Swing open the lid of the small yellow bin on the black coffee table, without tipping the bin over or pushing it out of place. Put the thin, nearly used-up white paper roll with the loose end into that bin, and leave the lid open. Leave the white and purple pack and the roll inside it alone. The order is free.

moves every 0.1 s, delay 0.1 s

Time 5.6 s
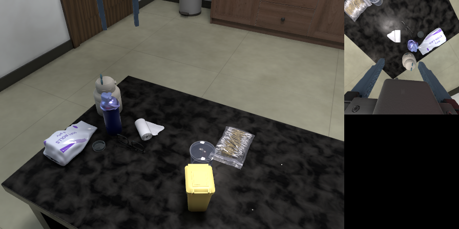C541 R463582440500600500405500470080e537523456

hold
R506500492496500499500
R515500479490499497500
R523499467484499495500
R529498459480499493500e516487493
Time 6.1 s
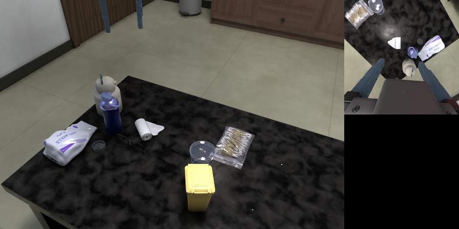C541 R469582431504599486405500469080e540521455

R532498455478499492500e516485493
R533498454478499492500e515486495
R533497455478499492500e514488496
R533497455477499492500e512489497
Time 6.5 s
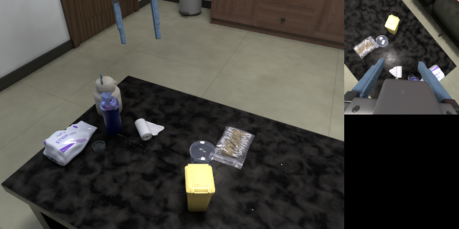C541 R483581411516587454405500468080e547514453

R533496455477499492500e509491498
R533495456478499492500e507493498
R532495456478499492500e504494497
R532495456477499492500e500497497
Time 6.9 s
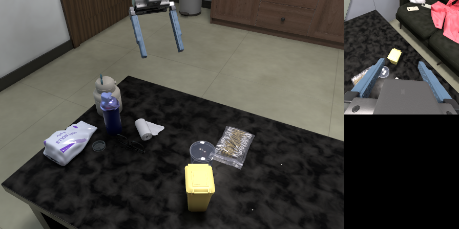C541 R498580391526564428406500466080e550511452

R528495462481499493500e499498498
R523496470487500495500e499499498
R515498481493500497500e500499499
R505499493497500499500e500500500
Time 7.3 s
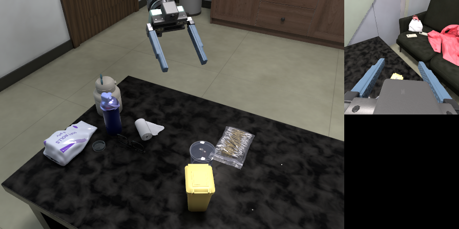C541 R508578377531544416406500466080e550510451

R500499499
hold
hold
R500502500
R500504500e500504500
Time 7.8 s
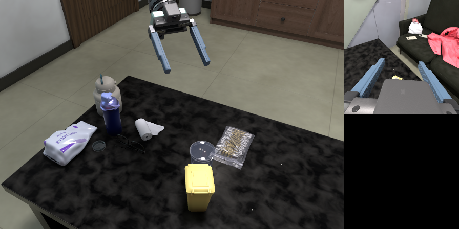C541 R508578377531544416406500465080e549510451

R500508500e500508500
R500512500e501511500
R500515500e501515500
R500518500e500518500
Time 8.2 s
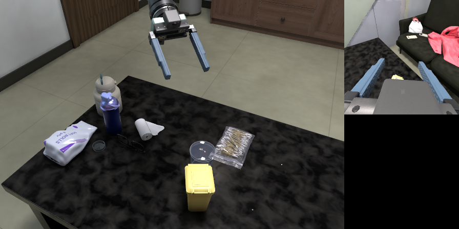C541 R508583377531544416406500466080e549516451

R500521500e499520500
R500525500e498522501
R499524501e499522501
R499520501e500520500
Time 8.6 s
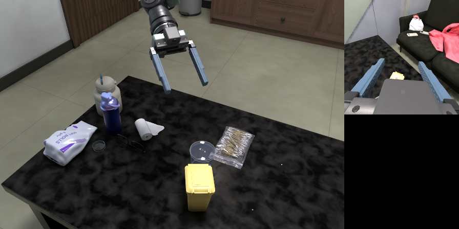C541 R508594377531544416406500466080e549525451

R500520500e500519500
R501518499e501518500
R500519500e501519500
R500520500e500520500
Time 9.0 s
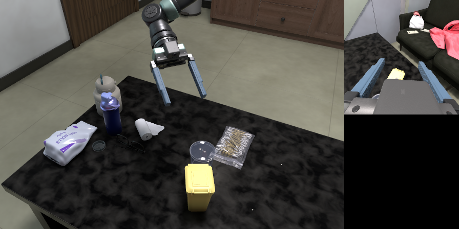C541 R508602377531544416406500466080e549534451

R500519500e500520500
R500520500e500520500
R500519500e501519500
R500519500e501519500
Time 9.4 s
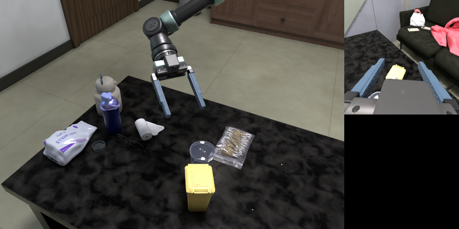C541 R508611377531544416406500466080e549543451

R501520500e500520500
R500520500e500520500
R499519500e500520500
R500520500e500520500
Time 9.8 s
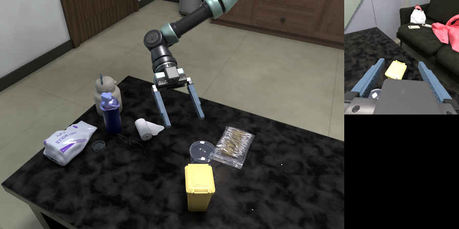C541 R508620377531544416406500466080e549552451

R500520500e500520500
R500519500e501519500
R500520500e500519500
R500519500e500519500
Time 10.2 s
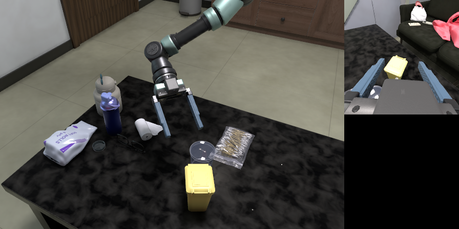C541 R508629377531544416406500465080e549561451

R500520500e500520500
R500520500e500520500
R500520500e500520500
R500519500e500519500
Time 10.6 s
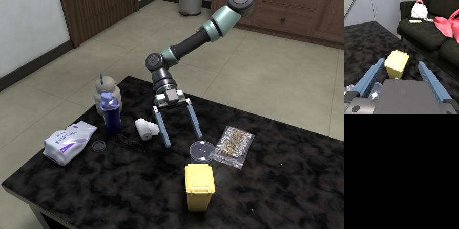C541 R508638377531544416406500466080e549570451

R500518500e501518500
R500519500e500519500
R500519500e500519500
R500519500e500519500
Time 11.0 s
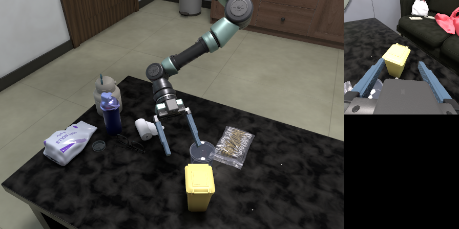C541 R508647377531544416406500466080e549578451

R500518500e501519500
R500518500e501519500
R500517500e501518499
R500514500e502517499
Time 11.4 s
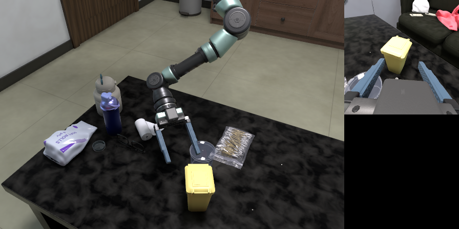C541 R508655377531544416406500465080e549587451

R500511500e502513499
R500506500
R500503500
hold
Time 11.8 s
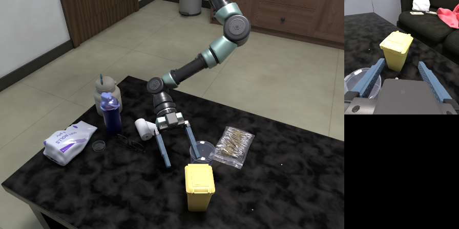C541 R508658377531544416406500465080e549590451

R500501500
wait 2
R499502491
R499503483
R499502483
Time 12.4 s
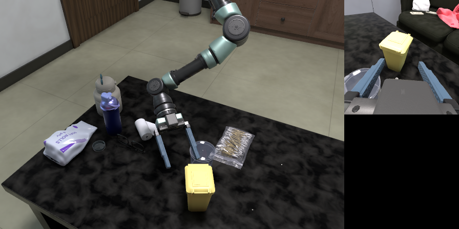C541 R508658374531544416406500465080e548590450

R499501487
R499501492
R500500496
R500496498
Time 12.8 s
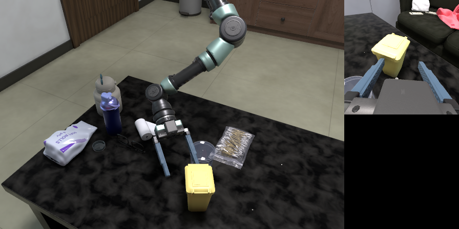C541 R508659369531544416406500465080e546590449

R501492499
R501486498
R500482497e506490495
R500488498
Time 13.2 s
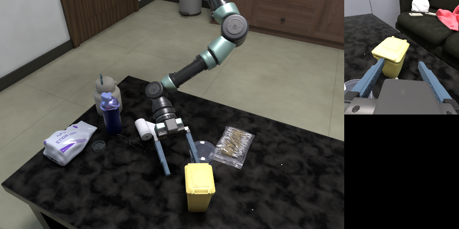C541 R508654368531544416406500466080e548587448

hold
R500499500
hold
hold
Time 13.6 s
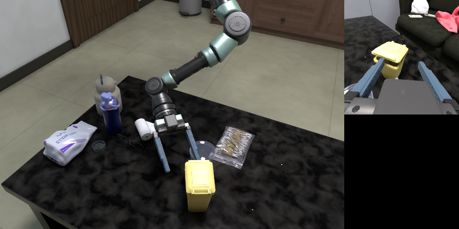C541 R508652368531544416406500466080e549587447

R500492495500499501500
R500481489500498501500
R500475482
R499474477e499485489
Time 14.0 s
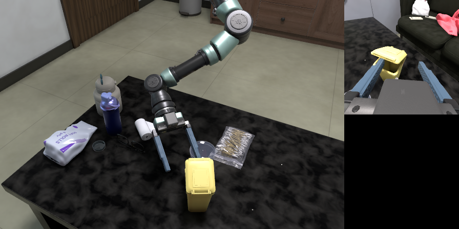C541 R508645363532544416407499464080e549584446

R501477472e496484488
R501482467e491488488
R501490466e488492489
R501496468e486495490
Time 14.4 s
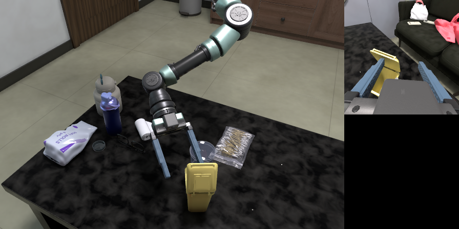C541 R508637349532544416407500464080e545579440

R501501470e484498491
R501506473e482500492
R501506483
R500502494
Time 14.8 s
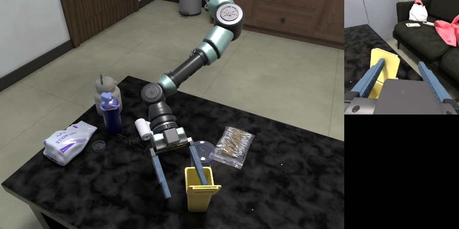C541 R508638338532544416407499464080e538578437

hold
hold
hold
hold
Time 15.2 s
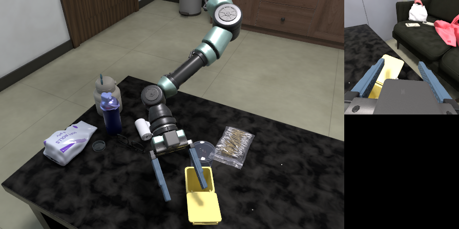C541 R508638338532544416407499464080e538578437

R495500506501509500476
R490499514502519500500
R487499520502526500500e542487516
R484501524503530500500e542481517
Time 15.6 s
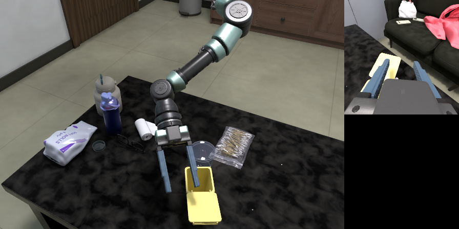C541 R505638343510546412401500488056e551575442

R483502527503532500500e538481518
R483503529503532500500
R483505530504532499500
R483506530503532499500
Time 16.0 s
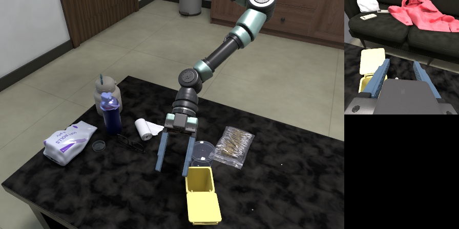C541 R497639356469551420407500536056e565567449

R484506530503533499500
R485507531503533498500
R486508531503532498500
R486509532502532498500
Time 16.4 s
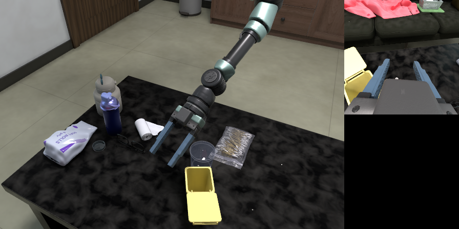C541 R491643370436555446435500576056e570565454

R487509533502533498500
R487509533502533498500e490506492
R488510533502532497500e485507487
R489511533501532497500
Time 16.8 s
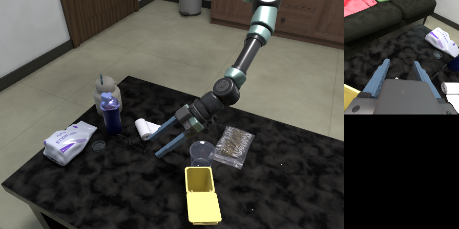C541 R485647385421559484480500598056e566568450

R491511532501532497500
R492512532500533497500
R492513532500533497500
R493513531500532497500
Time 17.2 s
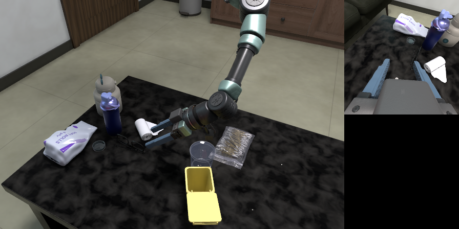C541 R482652399425562523530500595056e554570442

R494514530499532497500
R495515529499532498500
R496516528498532498500
R497517527498531497500
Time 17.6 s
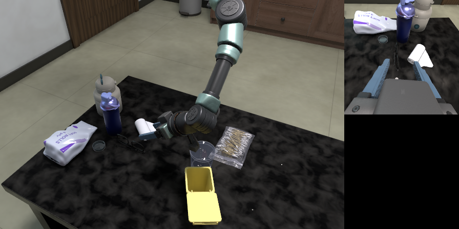C541 R480659412447565554572500570056e536574435

R497518526498530498500
R496520526498527499500
R495523524498516499500
R494522520
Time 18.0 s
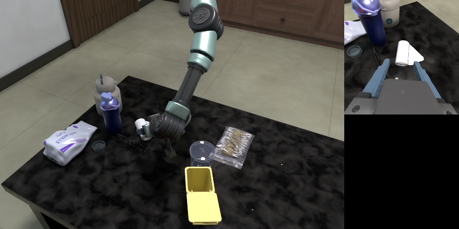C541 R478668423472568568592500538056e522579434

R496513511
R499504503
hold
hold
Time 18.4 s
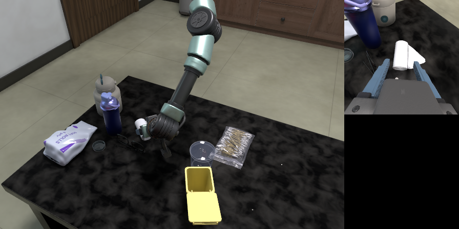C541 R477671426472568568592500538056e523580435

R498509499
R497518500
R497520504
R498517506
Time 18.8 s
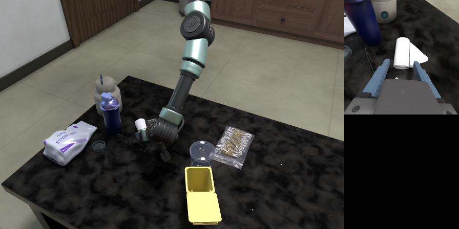C541 R476677427472568568592500538056e516586437

R498512506500500500500
R498507504
hold
hold
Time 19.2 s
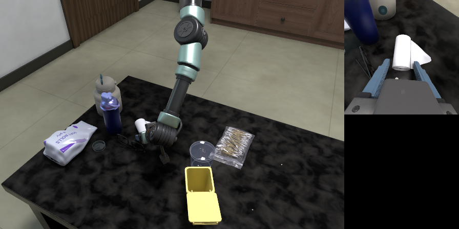C541 R476681429472568568592500538056e514588439

hold
R500500500500500500482
hold
hold
hold
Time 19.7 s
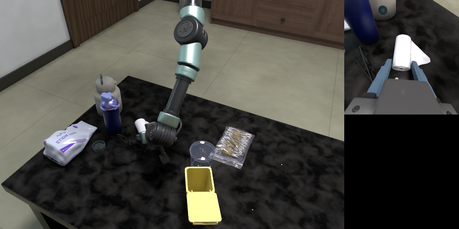C541 R476681429472568568592500538041e514588439

R500500500500500500496
hold
hold
R500488499
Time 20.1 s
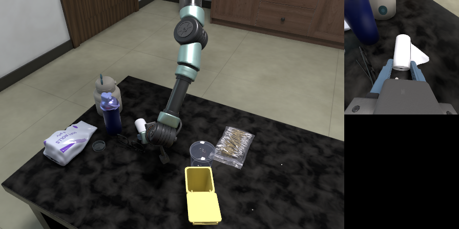C541 R476681429472568568592500539040e514588439

R501475497499501502500
R503467494494503510500
R504464492489504518500
R506462487485506522500
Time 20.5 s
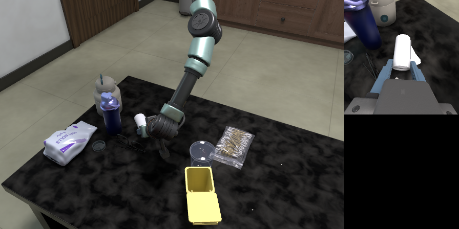C541 R476670427467570564593512536040e533577435

R507462484482507523500e548475507
R509465480480507522500e543479512
R512467477478507520500e539485516
R515470474476508517500e535489519
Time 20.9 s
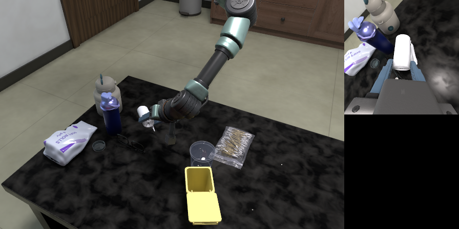C541 R480654418448571547585550517040e554567440

R517472471475508515500
R518475469474508512500
R520477467473508510500
R522480466472509507500
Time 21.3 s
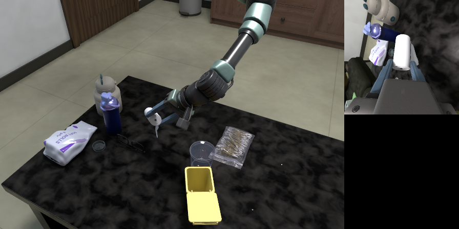C541 R488641405437574525572567483040e565564448

R523482464471509504500
R523485463471509502500
R525487462471509499500
R526490462471509496500
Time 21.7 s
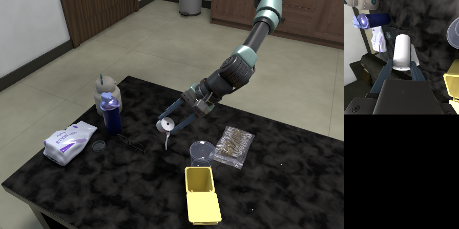C541 R498634389435576501563555445040e571563454

R527493461472510494500
R528496460473510491500
R529499461474510488500
R525502467480508490500
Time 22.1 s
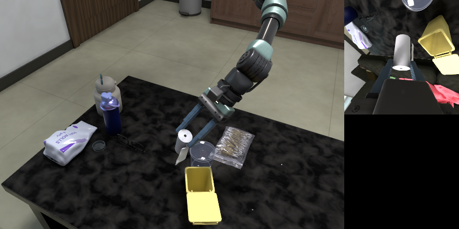C541 R511631371442578477556519419040e571563455

R519504474488505493500
R511503485494502496500
R504501495
hold
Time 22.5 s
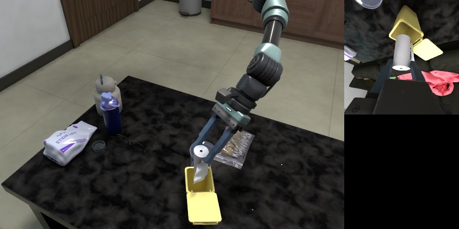C541 R518632361447578468551500414040e570564453

hold
hold
R498510500502500497500
R497521500503500495500
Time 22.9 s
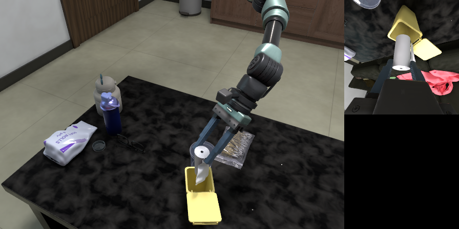C541 R518633361447579468552500414040e569564452

R498529500502500496500
R499532500
R500534500
R500533500
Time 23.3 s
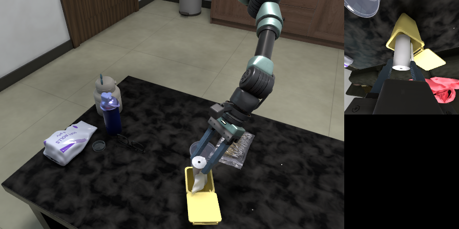C541 R517646361451582471551500414040e564571450

R500528498
R499522495
R499516496
R499511498
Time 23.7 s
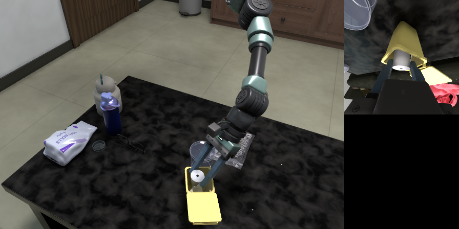C541 R516657360451582471551500414040e558577448

R500505499
hold
hold
R500500500501500500510
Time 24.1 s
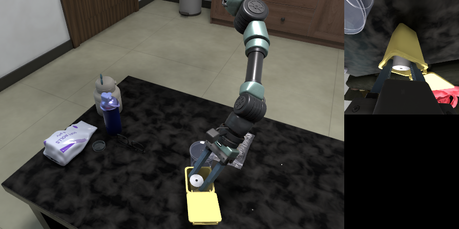C541 R516660360451582470551500414040e557578447

R500500500501500500505
hold
hold
R500498500
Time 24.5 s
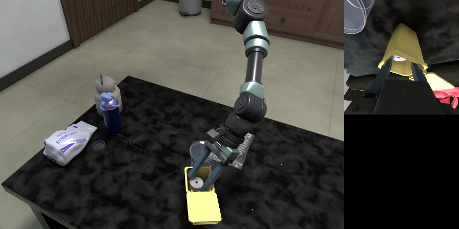C541 R516660360451582471551501414045e557577447

R500492500
R501484500
R502474501
R503470502
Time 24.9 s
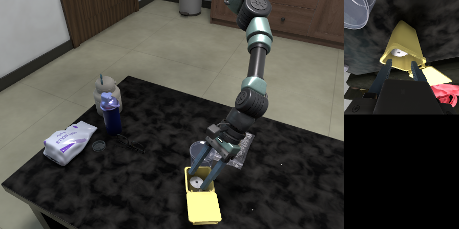C541 R516652360451582471551500414045e561573448

R503480502
hold
hold
hold
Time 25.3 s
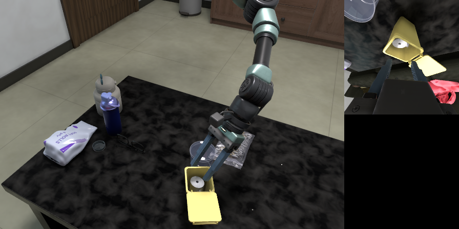C541 R517647361451582471551500414045e563571449

R504482502499500500535
R509465505
R513461508499500500500
R512467508
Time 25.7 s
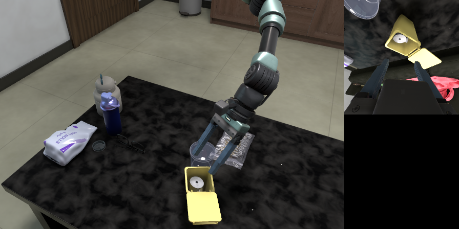C541 R521635363451582470552499414075e570564453

R507480505
R502493501
hold
hold
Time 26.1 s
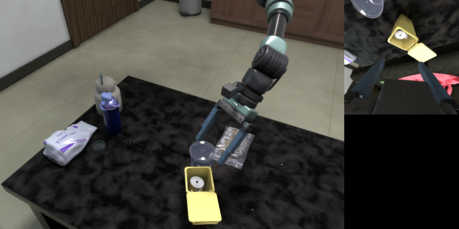C541 R523630364451582470551499414080e572561454

hold
hold
hold
hold
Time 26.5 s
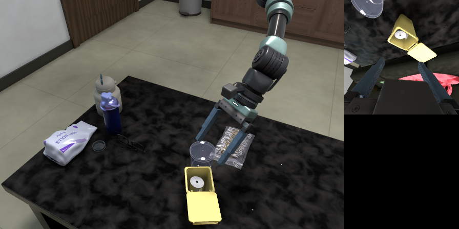C541 R523630364451582470551499414080e572561454

hold
hold
hold
hold
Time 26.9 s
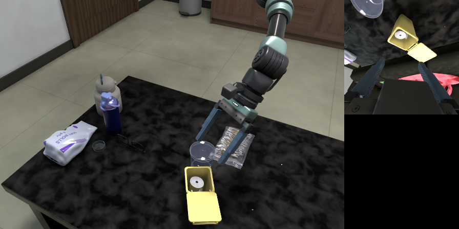C541 R523630364451582470551499414080e572561454

hold
hold
hold
hold
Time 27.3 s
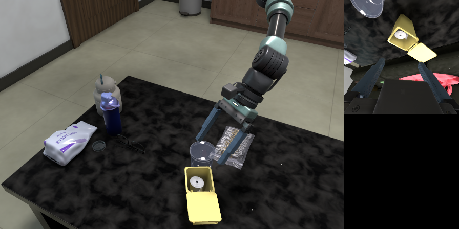C541 R523630364451582470551499414080e572561454

hold
hold
hold
hold
